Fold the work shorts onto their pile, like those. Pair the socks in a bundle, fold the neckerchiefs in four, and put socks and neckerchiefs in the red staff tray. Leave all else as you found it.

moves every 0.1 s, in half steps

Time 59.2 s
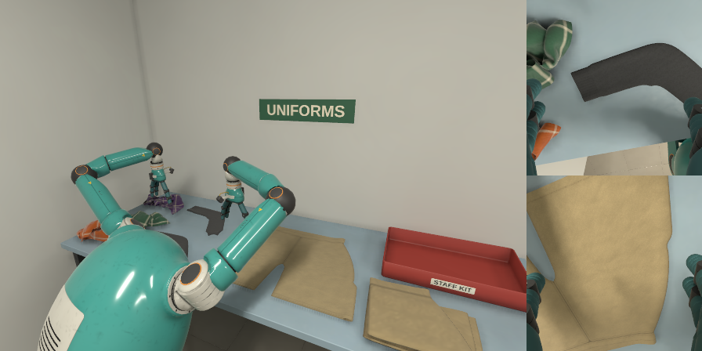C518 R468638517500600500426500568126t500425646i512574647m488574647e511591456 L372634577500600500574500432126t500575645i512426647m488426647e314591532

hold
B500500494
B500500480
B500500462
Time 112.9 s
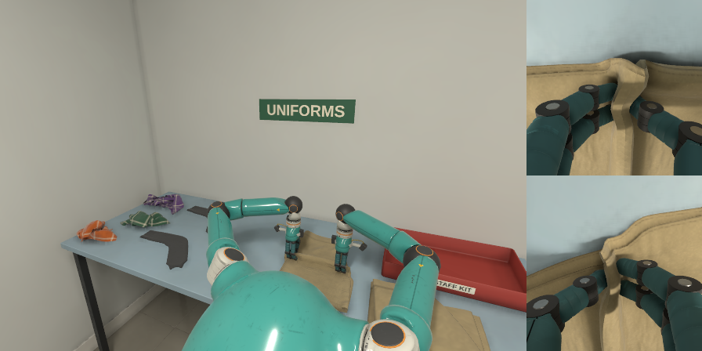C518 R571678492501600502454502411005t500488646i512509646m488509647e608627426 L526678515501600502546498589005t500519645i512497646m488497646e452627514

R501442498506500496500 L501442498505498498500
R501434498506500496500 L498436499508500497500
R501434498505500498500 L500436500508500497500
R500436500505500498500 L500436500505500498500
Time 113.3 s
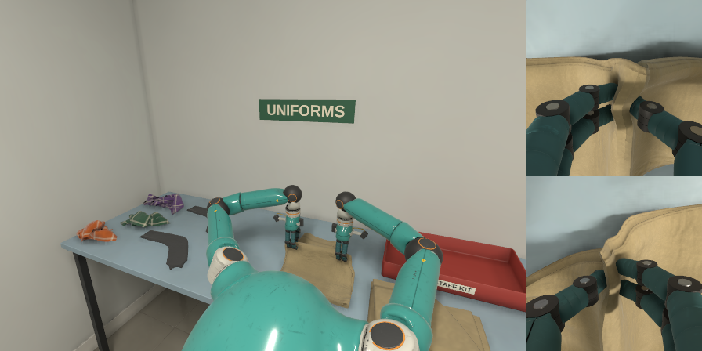C518 R571666492503600506455506411005t500488646i512509646m488509646e607620425 L527666515503600506545493589005t500519645i512497646m488497646e452623513

R500436500506500496500 L500436500505500498500
R500436500506500496500e495460491 L500436500507500498500
R499434497508500497500e495458491 L500436500508500497500
R501434496508502497500e495462490 L501436498510502497500e504470495
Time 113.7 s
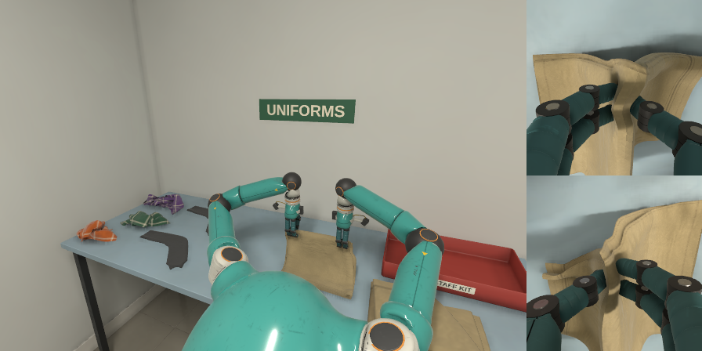C518 R571650492506599511455513412005t500487646i512509646m488509646e606612424 L527650515506599512545487588005t500519645i512497646m488497646e454618513

R501436496510502495500e498464488 L503436499510502495500e504460491
R504436495512504496500 L505436498510504495500e502458490
R506438491510504495500 L508438497512504496500e508460490
R509438488510504495500 L512438496512504496500e513460490
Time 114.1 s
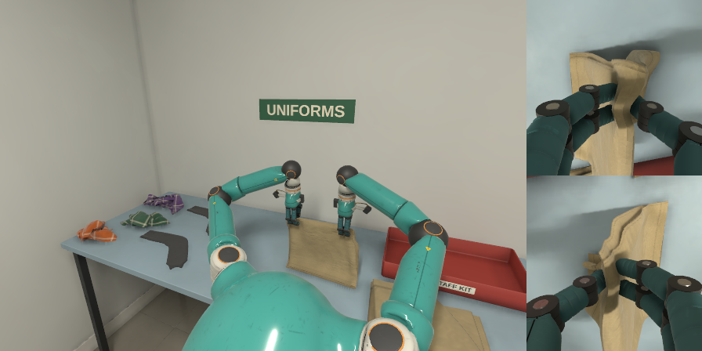C518 R572638491509598518453520414004t500487646i512509646m488509646e606604421 L528638514509598519547479586005t500519645i512497646m488497646e455610511

R511438487513504494500 L517438496512504496500e515458489
R514438486513506494500 L520440493513504494500e514456486
R518440486513506494500 L523442492513504494500e516460487
R524444484513506494500 L529444492515506495500
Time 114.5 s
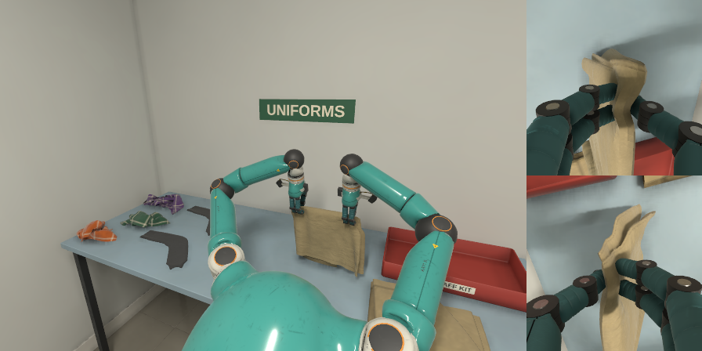C518 R576623488515595528451532419004t500487646i512509646m488509646e607597416 L533623513513595529549468581005t500519645i512497646m488497646e458601508

R530450479516506493500 L536450491516508493500
R539458479511508494500 L544460487512508492500
R544466476507508494500 L551466486507508494500
R549474474504508495500 L555474485504508495500
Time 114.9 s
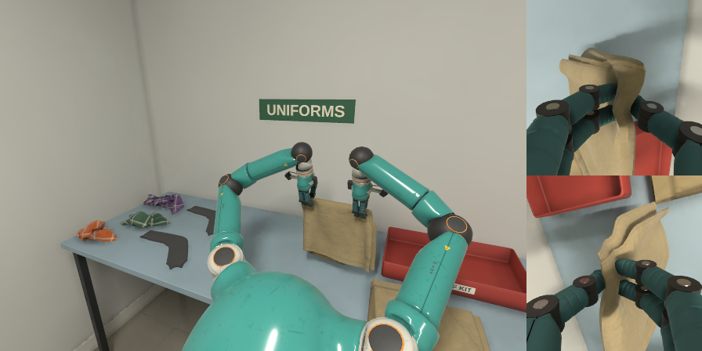C518 R585614483521592534448540424004t500487646i512508646m488509646e611594410 L543614511519592534552461576005t500519645i512497646m488497646e467596507

R551480473504508495500e525490465 L558480484504508495500
R551482473504508495500e521480457 L560484483505508493500
R551484473502506494500e520480454 L560486483504506495500
R554488472502506494500e522492459 L559490482502506494500
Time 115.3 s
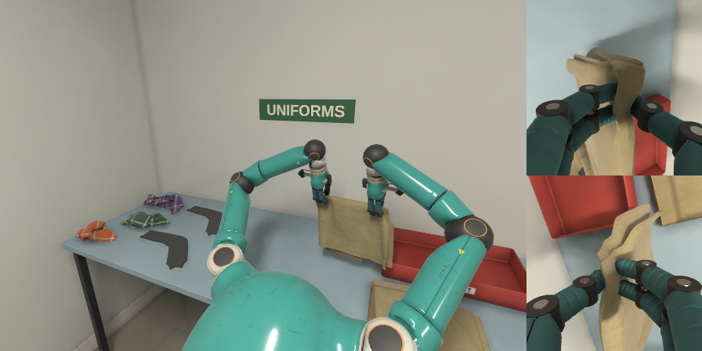C518 R595611478525590535446543427004t500487646i512508646m488509646e616591401 L555611507524590536554457572005t500519645i512497646m488497646e478594506

R553492474503506497500e525502463 L560492483502506494500
R548496476503506497500 L555496485503506497500
R541496477501504496500 L546496486503504497500
R533498483501504498500 L534498490
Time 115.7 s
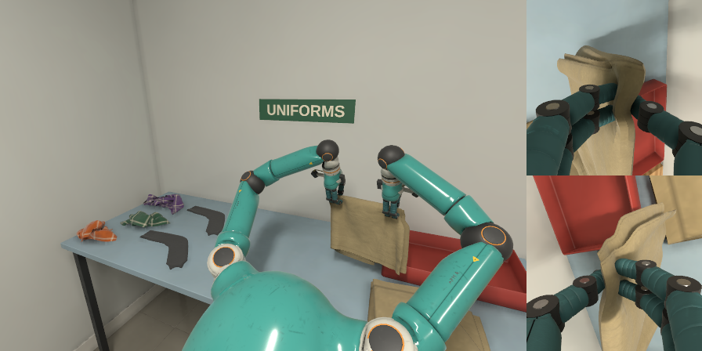C518 R606610472529589535444546431004t500487646i512508645m488509646e621591394 L568610504528589536556454569005t500519645i512497646m488497646e487592503

R521498489 L524498494501502498500
R510500495501502498500 L512500498
L503500499
hold
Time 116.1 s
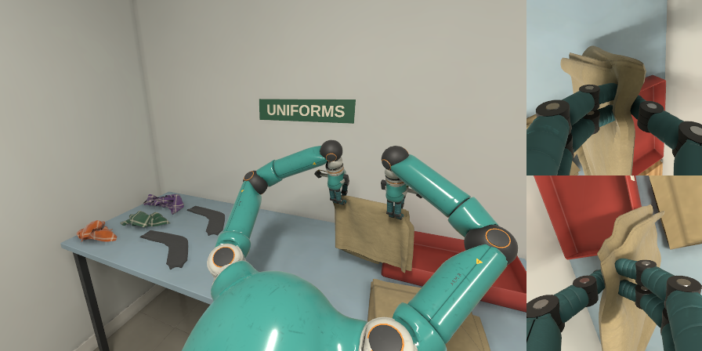C518 R608610472530589535444546431004t500487646i512508645m488509646e623592392 L570610503529589536556454569005t500519645i512497646m488497646e490592502

hold
hold
hold
hold
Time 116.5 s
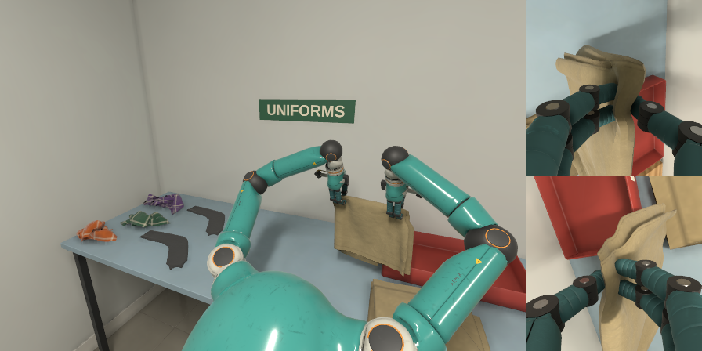C518 R608610472530589535444546431004t500487646i512508645m488509646e623592392 L570610503529589536556454569005t500519645i512497646m488497646e490592502

hold
hold
hold
hold
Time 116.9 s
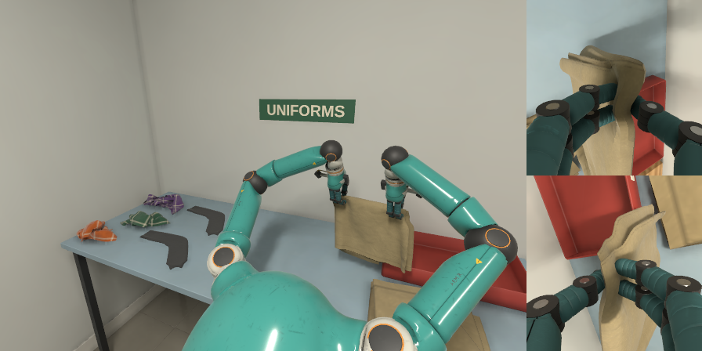C518 R608610472530589535444546431004t500487646i512508645m488509646e623592392 L570610503529589536556454569005t500519645i512497646m488497646e490592502

hold
hold
hold
hold
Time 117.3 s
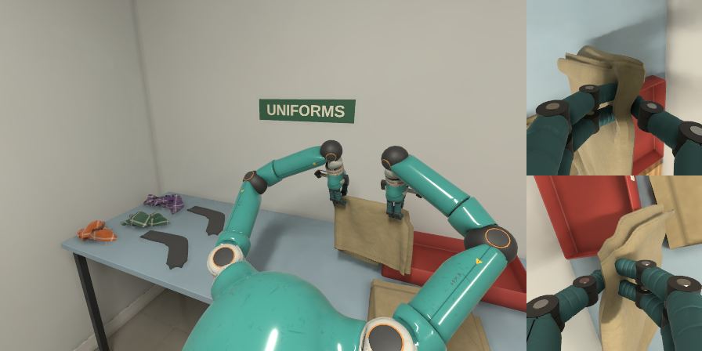C518 R608610472530589535444546431004t500487646i512508645m488509646e623592392 L570610503529589536556454569005t500519645i512497646m488497646e490592502

hold
hold
hold
hold
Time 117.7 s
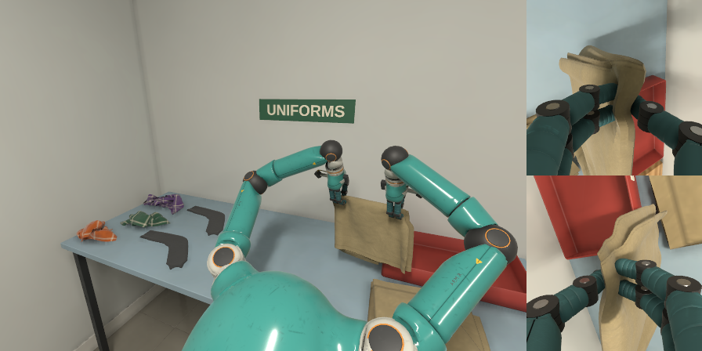C518 R608610472530589535444546431004t500487646i512508645m488509646e623592392 L570610503529589536556454569005t500519645i512497646m488497646e490592502

hold
hold
hold
hold
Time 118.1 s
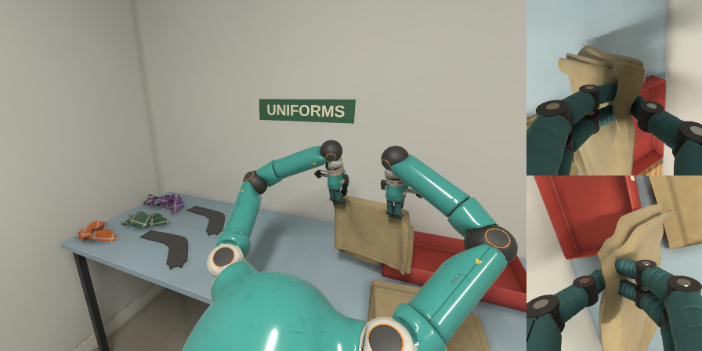C518 R608610472530589535444546431004t500487646i512508645m488509646e623592392 L570610503529589536556454569005t500519645i512497646m488497646e490592502

hold
hold
hold
hold
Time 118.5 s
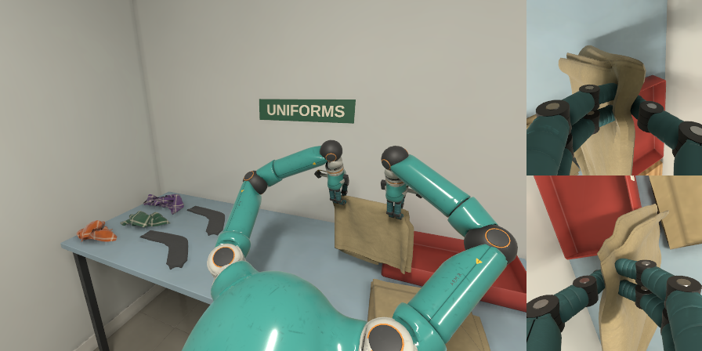C518 R608610472530589535444546431004t500487646i512508645m488509646e623592392 L570610503529589536556454569005t500519645i512497646m488497646e490592502

hold
hold
hold
hold
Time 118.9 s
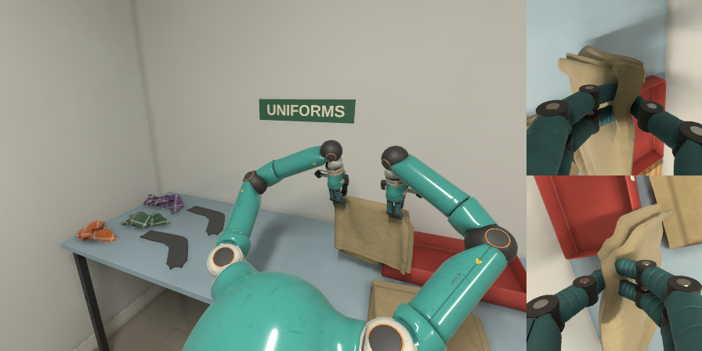C518 R608610472530589535444546431004t500487646i512508645m488509646e623592392 L570610503529589536556454569005t500519645i512497646m488497646e490592502

hold
hold
hold
hold
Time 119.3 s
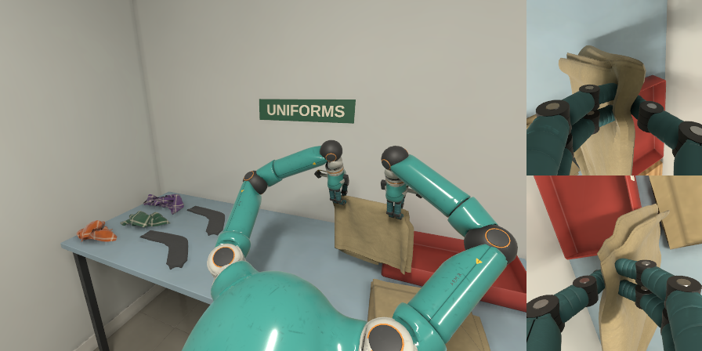C518 R608610472530589535444546431004t500487646i512508645m488509646e623592392 L570610503529589536556454569005t500519645i512497646m488497646e490592502

hold
hold
hold
hold
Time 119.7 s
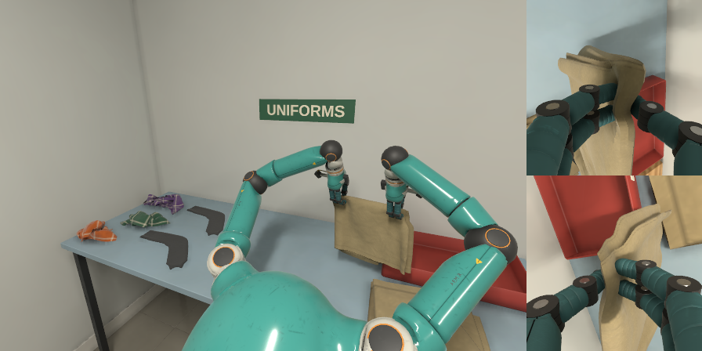C518 R608610472530589535444546431004t500487646i512508645m488509646e623592392 L570610503529589536556454569005t500519645i512497646m488497646e490592502

hold
hold
hold
hold
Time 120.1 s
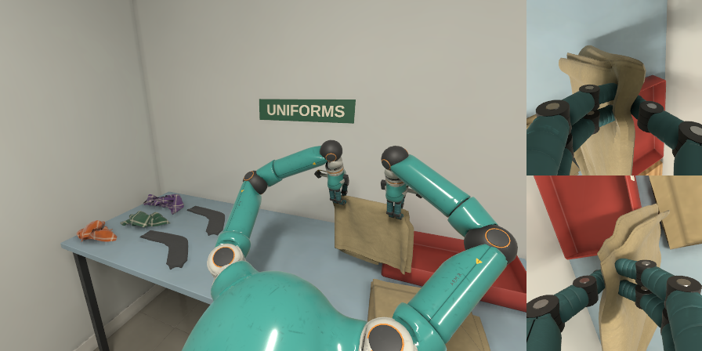C518 R608610472530589535444546431004t500487646i512508645m488509646e623592392 L570610503529589536556454569005t500519645i512497646m488497646e490592502

hold
hold
hold
hold
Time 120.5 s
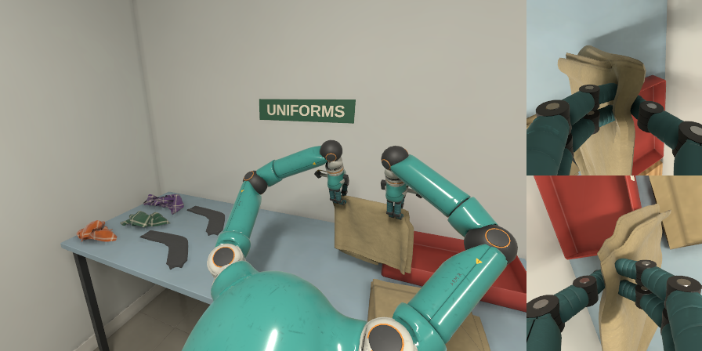C518 R608610472530589535444546431004t500487646i512508645m488509646e623592392 L570610503529589536556454569005t500519645i512497646m488497646e490592502

hold
hold
hold
hold
